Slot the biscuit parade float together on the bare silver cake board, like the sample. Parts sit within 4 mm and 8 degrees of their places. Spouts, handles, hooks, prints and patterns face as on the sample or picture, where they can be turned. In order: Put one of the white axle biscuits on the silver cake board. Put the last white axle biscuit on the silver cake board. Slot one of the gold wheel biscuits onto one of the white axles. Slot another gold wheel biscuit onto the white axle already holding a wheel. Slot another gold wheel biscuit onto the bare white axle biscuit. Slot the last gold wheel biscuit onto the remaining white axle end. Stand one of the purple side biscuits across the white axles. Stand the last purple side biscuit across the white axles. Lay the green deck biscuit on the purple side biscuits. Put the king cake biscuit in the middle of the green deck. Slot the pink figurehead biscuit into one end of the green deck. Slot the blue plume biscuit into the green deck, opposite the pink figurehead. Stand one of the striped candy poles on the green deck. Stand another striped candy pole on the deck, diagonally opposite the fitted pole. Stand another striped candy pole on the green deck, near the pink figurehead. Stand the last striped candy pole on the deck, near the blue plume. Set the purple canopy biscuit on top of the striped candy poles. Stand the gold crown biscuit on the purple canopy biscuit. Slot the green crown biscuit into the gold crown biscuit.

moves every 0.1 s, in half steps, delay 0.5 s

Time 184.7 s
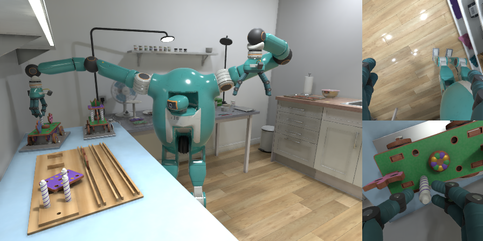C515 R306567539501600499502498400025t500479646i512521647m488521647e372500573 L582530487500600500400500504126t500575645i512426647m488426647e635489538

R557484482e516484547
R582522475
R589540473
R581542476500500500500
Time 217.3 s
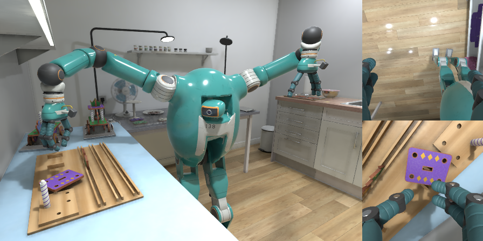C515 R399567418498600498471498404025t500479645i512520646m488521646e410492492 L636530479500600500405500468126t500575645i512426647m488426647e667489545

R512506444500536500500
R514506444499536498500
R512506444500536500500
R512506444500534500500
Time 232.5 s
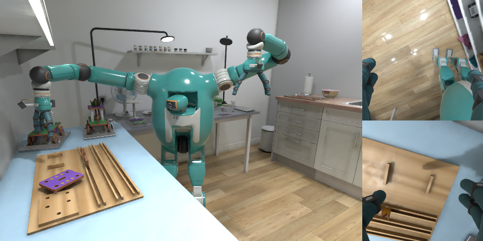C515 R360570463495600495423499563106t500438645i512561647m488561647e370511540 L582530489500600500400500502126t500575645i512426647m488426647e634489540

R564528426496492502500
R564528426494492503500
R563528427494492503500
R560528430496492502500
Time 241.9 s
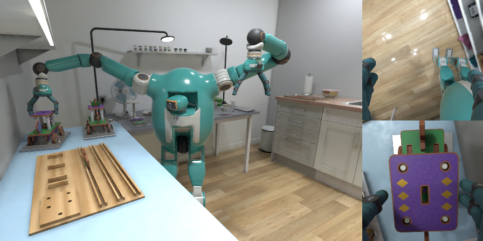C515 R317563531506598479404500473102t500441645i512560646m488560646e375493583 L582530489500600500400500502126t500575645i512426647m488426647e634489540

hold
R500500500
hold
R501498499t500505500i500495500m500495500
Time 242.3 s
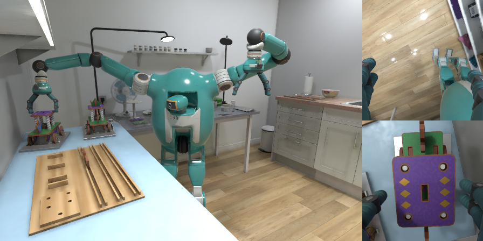C515 R317559531506597478404499473103t500439645i512560646m488560646e376493583 L582530489500600500400500502126t500575645i512426647m488426647e634489540

R510488493t500513500i500487500m500487500
R522480482501498501500t500512500m500487500
R544484462504496501500i500487500m500487500
R565496443504494501500t500504500i500488500m500487500
R577504432504492501500t500503500i500488500m500487500
R580508432506492500500t500505500i500488500m500488500
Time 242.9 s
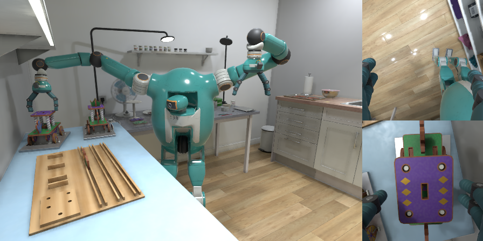C515 R317558531506598479404500473102t500440645i512559646m488559646e376492583 L582530489500600500400500502126t500575645i512426647m488426647e634489540

R578518434506492500500t500508500i500488500m500488500
R578528434506492503500t500509500i500488500m500488500
R578532434506492503500t500512500i500488500m500488500
R576532434504492501500t500512500i500488500m500488500
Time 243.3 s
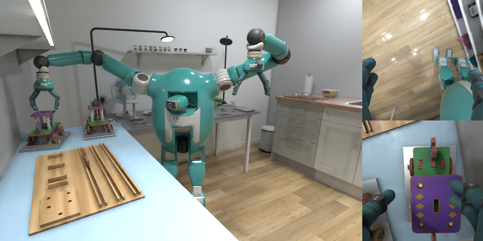C515 R326555523505598481405499470075t500452645i512544646m488544646e377490584 L582530489500600500400500502126t500575645i512426647m488426647e634489540

R576532434504492501500t500512500i500495500m500495500
R577534435504492501500t500512500i500495500m500495500
R577534435504492501500t500512500i500497500
R576534434504492501500t500502499i500496499m500496499
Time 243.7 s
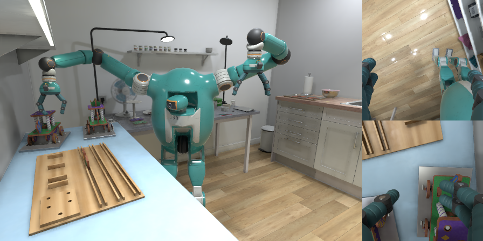C515 R343559509505599486407499464054t500459645i512530646m488530646e377489581 L582530489500600500400500502126t500575645i512426647m488426647e634489540

R577534432504492501500t500502500i500498500m500499500
R578532434506492503500t500502500m500499500
R577532435506494503500t500507499i500497500m500497500
R577534435504494501500t500501500i500500501m500501500
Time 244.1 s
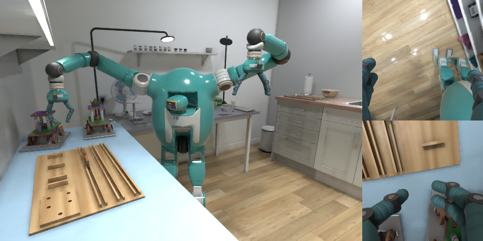C515 R360566494504599490409500458030t500473646i512521647m488520646e373493571 L582530489500600500400500502126t500575645i512426647m488426647e634489540

R570532440504492501500t500503499i500497499m500497499e506550418
R565532446504492501500t500500501i500501500m500501500e512544423
R547530462e511530447
R528528476501498501500
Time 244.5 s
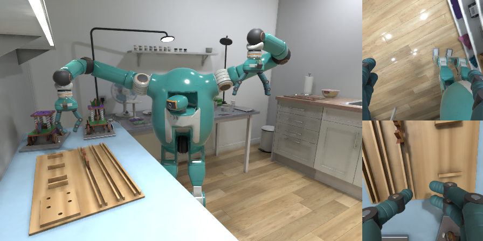C515 R377573480503600495412500453022t500478645i512518646m488518646e369503556 L582530489500600500400500502126t500575645i512426647m488426647e634489540

R512516490m500501501
hold
hold
R501512499
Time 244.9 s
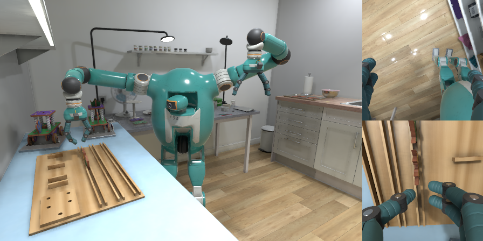C515 R393581467502600499415501448017t500482645i512516646m488516646e369515538 L582530489500600500400500502126t500575645i512426647m488426647e634489540

R506524497500502500500
R504532498
R500534500
R499532501
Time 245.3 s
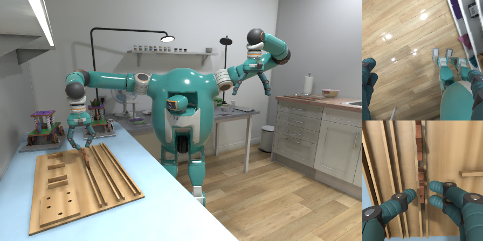C515 R397584463501600500415501447018t500482646i512517646m488517647e371518533 L582530489500600500400500502126t500575645i512426647m488426647e634489540

R500526500
R500516500
hold
hold
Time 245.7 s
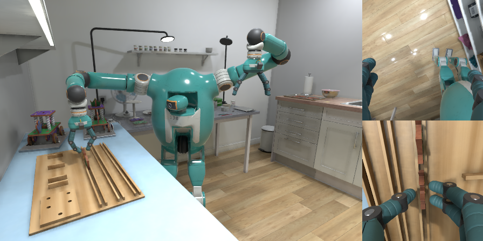C515 R398589463501600500415501448018t500482646i512517646m488517647e371520532 L582530489500600500400500502126t500575645i512426647m488426647e634489540

hold
Rt500506500i500496501m500494500
hold
Rt500506500i500495500m500494500
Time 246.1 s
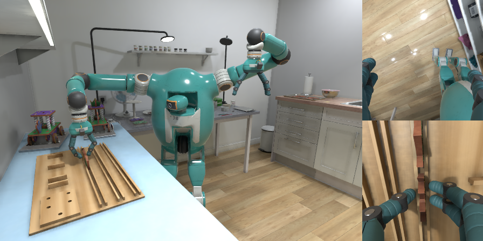C515 R398594463501600500415501448018t500482646i512517646m488517647e371522532 L582530489500600500400500502126t500575645i512426647m488426647e634489540

Rt500506500i500494500m500494500
Rt500506500i500494500m500494500
Rt500506500i500494500m500494500
Rt500502499i500498499m500498499
Rt500505497i500496498m500495498
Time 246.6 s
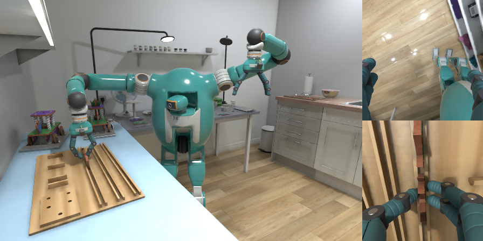C515 R398594463501600500415501448010t500486646i512514647m488513647e371522532 L582530489500600500400500502126t500575645i512426647m488426647e634489540

Rt500509495i500494496m500493496
Ri500494497
Rt500509496m500492496
Ri500494498m500492497
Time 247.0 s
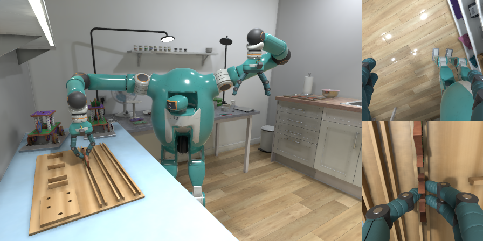C515 R398594463501600500415501448003t500490647i512510648m488510648e371522532 L582530489500600500400500502126t500575645i512426647m488426647e634489540

hold
hold
R500480500
R497460503
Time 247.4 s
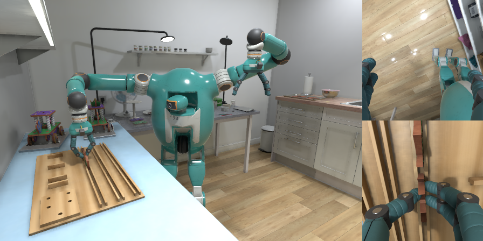C515 R398594463501600500415501448002t500490646i512509646m488509647e371522532 L582530489500600500400500502126t500575645i512426647m488426647e634489540

R482448513500502500500
R464446529500504500500
R446450546500506500500
R433456557501508501500
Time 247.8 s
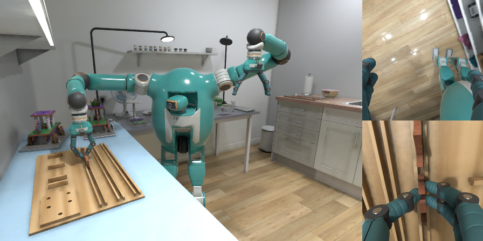C515 R398594463501600500415501448002t500490646i512509647m488509647e371522532 L582530489500600500400500502126t500575645i512426647m488426647e634489540

R426460562501508501500
R426460562500508500500
R424460563500508500500
R423460562501506501500
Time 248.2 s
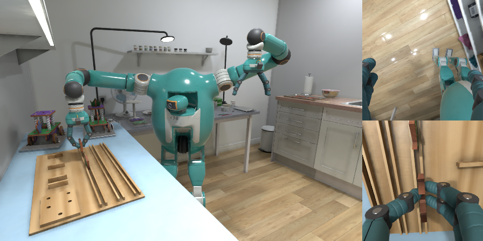C515 R390582469501600499413500450002t500490646i512509647m488509647e369514541 L582530489500600500400500502126t500575645i512426647m488426647e634489540

R423460562501508501500
R426458562501508501500
R424460563501508501500e514472552
R424460563501508501500
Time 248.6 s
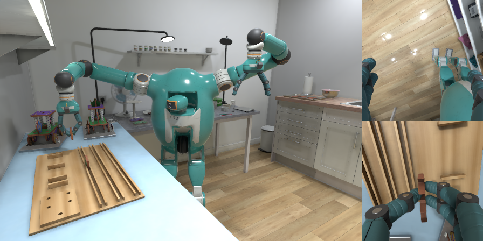C515 R376574481500600499411500455002t500490646i512509647m488509647e368505553 L582530489500600500400500502126t500575645i512426647m488426647e634489540

R426460562501508501500
R424460563501508501500
R424458563500506503500
R424462563500506503500
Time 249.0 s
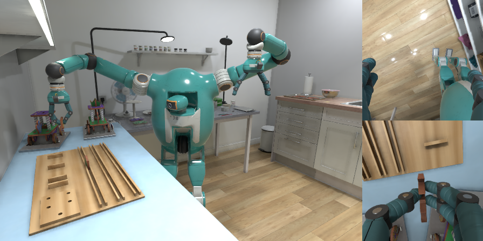C515 R359564495499600500408499460002t500490646i512509647m488509647e372496566 L582530489500600500400500502126t500575645i512426647m488426647e634489540

R423472565501508501500
R421484563501508501500
R421494563501508501500
R430500557499508501500
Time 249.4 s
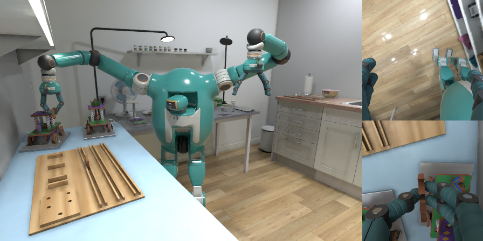C515 R342556509499600500406499466002t500490646i512509647m488509647e375491575 L582530489500600500400500502126t500575645i512426647m488426647e634489540

R450510541
R474518522501502501500
R490514507
R499504501
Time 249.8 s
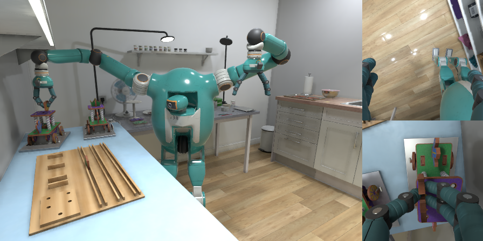C515 R325550523498600500404498471002t500490646i512509647m488509647e376489578 L582530489500600500400500502126t500575645i512426647m488426647e634489540

hold
hold
R500504500500502503500
R500510500499502504500
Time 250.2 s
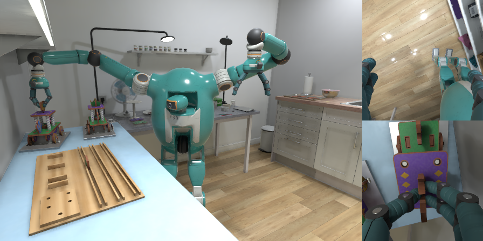C515 R316553531498600500403498474002t500490646i512509647m488509647e375491578 L582530489500600500400500502126t500575645i512426647m488426647e634489540

R500510500
R500508500
R500510500
R500512500
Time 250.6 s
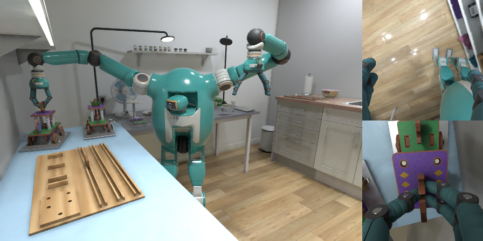C515 R316553531497600500403497475002t500490646i512509647m488509647e375491578 L582530489500600500400500502126t500575645i512426647m488426647e634489540

R500508500
hold
hold
Rt500506498i500496499m500494498
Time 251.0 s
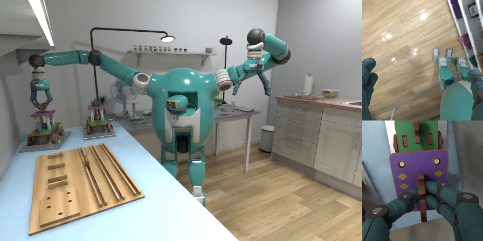C515 R316555531495600500403495475002t500490646i512509647m488509647e375491579 L582530489500600500400500502126t500575645i512426647m488426647e634489540

Rt500502499i500499499m500498499
Rt500499500i500501500m500501500
Rt500498500i500502500m500502500
Rt500497500i500503500m500503500
Rt500496500i500504500m500504500
Rt500493500i500506500m500507500
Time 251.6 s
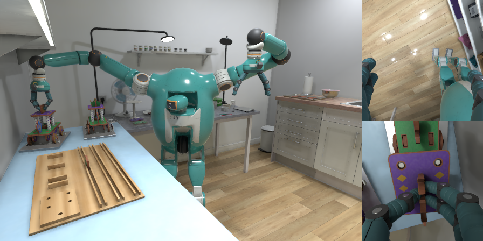C515 R316556531496600500403496475002t500490646i512509647m488509647e375491579 L582530489500600500400500502126t500575645i512426647m488426647e634489540

Rm500505500
hold
hold
R500498500
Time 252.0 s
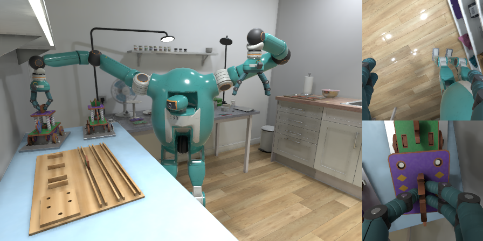C515 R316556531496600500403496475006t500488646i512511647m488512647e375491579 L582530489500600500400500502126t500575645i512426647m488426647e634489540

R500480500
R500460500
R500454500
R500460500
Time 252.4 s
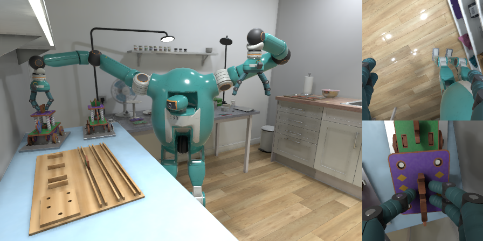C515 R316556531496600500403496475018t500481646i512517647m488517647e375491579 L582530489500600500400500502126t500575645i512426647m488426647e634489540

R500478500
R500492500
hold
hold
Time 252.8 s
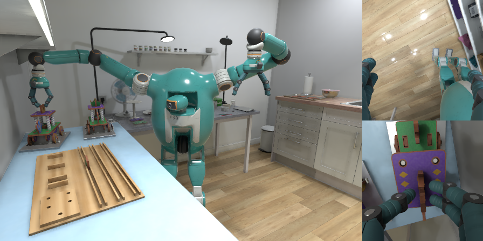C515 R316550531495600500403495475019t500481646i512517647m488517647e376490579 L582530489500600500400500502126t500575645i512426647m488426647e634489540

R511500491499492499500t500497500i500503500m500503500
R523496478499484499500t500489500i500512500m500511500
R537492466496476499500t500481500i500520500m500519500
R548492457494470497500t500477499i500524499m500524499
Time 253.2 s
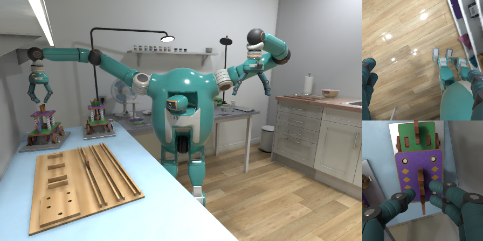C515 R316546531495600500403496475019t500481646i512517647m488517647e376490578 L582530489500600500400500502126t500575645i512426647m488426647e634489540

R554500452494466497500i500518499
R555510450493464496500
R555520450493464496500t500496500i500504500
R555526450493464496500
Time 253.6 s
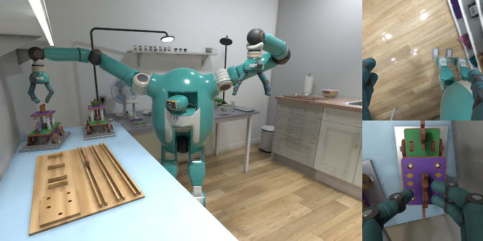C515 R319545528496600498406496467030t500475646i512523647m488523647e376489579 L582530489500600500400500502126t500575645i512426647m488426647e634489540

R555528450494464495500
R556526449494464495500
R556526449494464495500
R555528450496464493500
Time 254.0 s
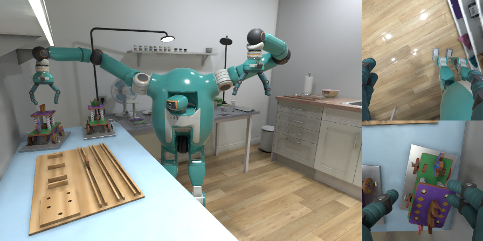C515 R333547516500600492419495441071t500456645i512543646m488544647e377489580 L582530489500600500400500502126t500575645i512426647m488426647e634489540

R555528450496464493500
R555528450496464493500
R555528450497464494500
R555528450497464494500
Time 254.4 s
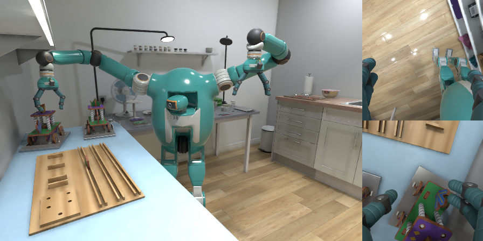C515 R344552506505599489436495424072t500455645i512544647m488544646e375491579 L582530489500600500400500502126t500575645i512426647m488426647e634489540

R555528447497464492500
R555528447497464492500
R556528449498464493500
R556528449498464493500
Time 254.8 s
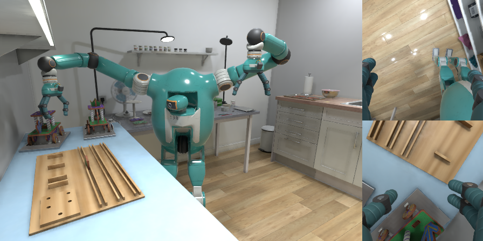C515 R356558495513599489459495409072t500455645i512544647m488544646e373494573 L582530489500600500400500502126t500575645i512426647m488426647e634489540

R556528449498464493500
R555526447498464493500
R554526449501464493500
R556528449501464493500
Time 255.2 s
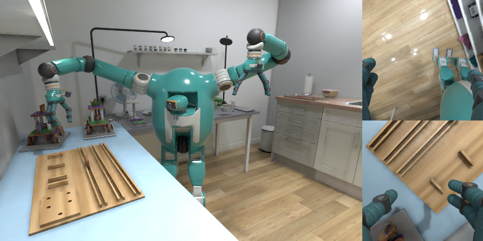C515 R369565483521597492485495401072t500455645i512544647m488544646e370500563 L582530489500600500400500502126t500575645i512426647m488426647e634489540

R558530447501464493500e515530426
R556528449501464493500
R556526449501464493500
R556528449501466493500
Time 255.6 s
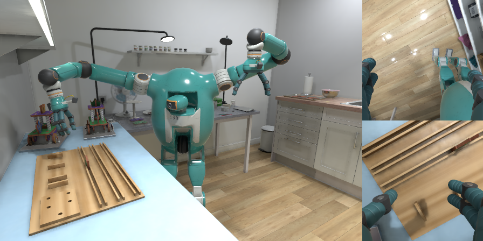C515 R381571472528596498513494401072t500455645i512544647m488544646e368507549 L582530489500600500400500502126t500575645i512426647m488426647e634489540

R555528450501466496500
R548526455501468496500
R537522466501476496500
R526518478501484499500
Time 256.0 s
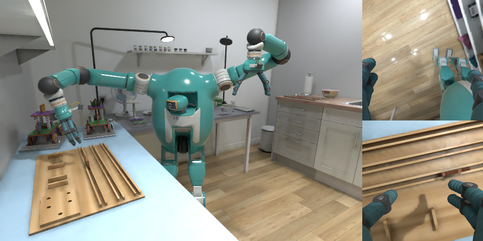C515 R394577461532594508539494408072t500455645i512544647m488544646e371514533 L582530489500600500400500502126t500575645i512426647m488426647e634489540

R511510488500492500500
R503502497
hold
hold
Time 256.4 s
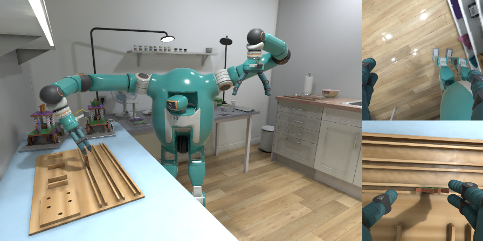C515 R405583451533593517561493421072t500455645i512544647m488544646e379522516 L582530489500600500400500502126t500575645i512426647m488426647e634489540

R500512500
R500524500
R500532500
R500532500
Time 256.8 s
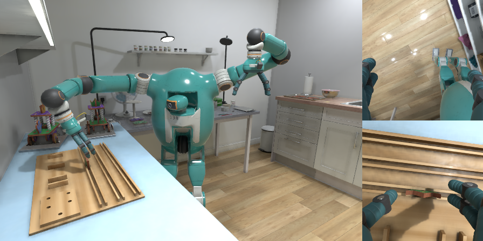C515 R407584449533593519565493424072t500455645i512544647m488544646e383524511 L582530489500600500400500502126t500575645i512426647m488426647e634489540

R500530500
R500524500
R500514500
hold
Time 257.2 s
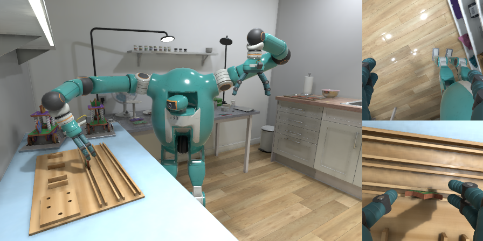C515 R407588449533593519565493424072t500455645i512544647m488544646e383526511 L582530489500600500400500502126t500575645i512426647m488426647e634489540

hold
Rt500504500i500496500m500496500
Rt500512500i500488500m500488500
Rt500512500i500488500m500488500
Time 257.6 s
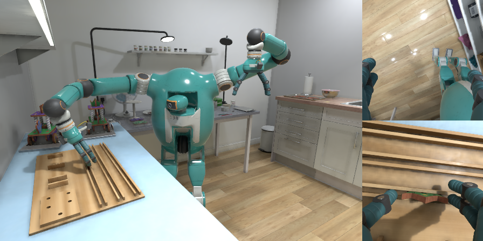C515 R407594449533592519565493424072t500455645i512544647m488544646e383529511 L582530489500600500400500502126t500575645i512426647m488426647e634489540

Rt500502500i500498500m500498500
Rt500505499i500496499m500496499
Rt500507498i500495499m500494499
Rt500509498m500493499
Rt500507499i500495500m500492500
Ri500497500m500491499
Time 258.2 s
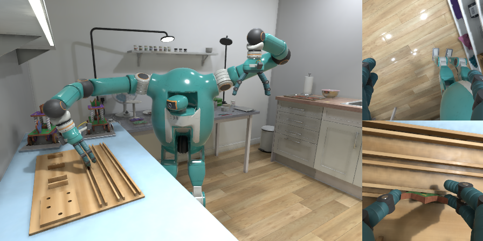C515 R407594449533593519565493424055t500463646i512536647m488536647e383529511 L582530489500600500400500502126t500575645i512426647m488426647e634489540

Rt500506500i500497500m500490499
Rt500507500
R500498500t500507499m500490499
R494482503500502500500
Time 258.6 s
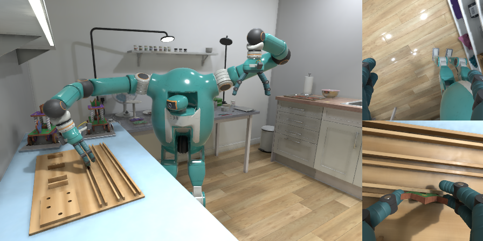C515 R407594449533593519565493424049t500466645i512530646m488536646e383529511 L582530489500600500400500502126t500575645i512426647m488426647e634489540

R488466510500508500500
R471458528500518500500
R453458544500528500500e460462561
R442460553500532500500e457458575
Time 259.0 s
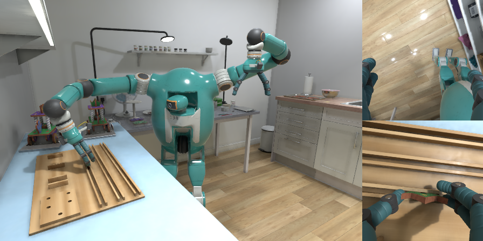C515 R407594449533593519565493424047t500467645i512527646m488536647e383529511 L582530489500600500400500502126t500575645i512426647m488426647e634489540

R438462557501536499500e462460579
R437466559501536499500
R437462556500536500500
R440464556500536500500
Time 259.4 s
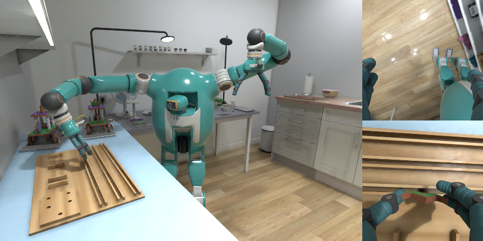C515 R403586453534593516557493418047t500467645i512527646m488536647e379525516 L582530489500600500400500502126t500575645i512426647m488426647e634489540

R440464556500534500500 L500500500
R438464557500534500500
R438464557500536500500
R438464557500536500500
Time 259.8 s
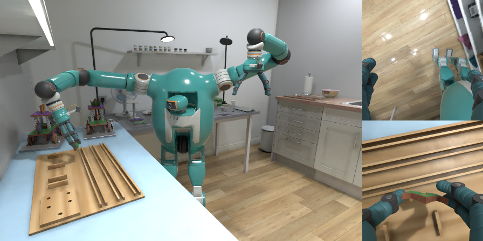C515 R389578465537593506533493406047t500467645i512527646m488536647e371516533 L582530489500600500400500502126t500575645i512426647m488426647e634489540

R440464556500536500500
R438464557501536501500
R438464557501534501500
R440464556500534500500
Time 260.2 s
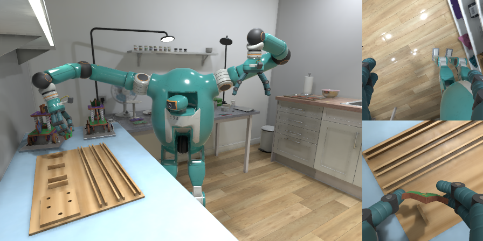C515 R375570477537593495506493400047t500467645i512527646m488536647e368507550 L582530489500600500400500502126t500575645i512426647m488426647e634489540

R440464556500536500500
R440464556500536500500e514482543
R438464557500536500500
R440464556501536501500
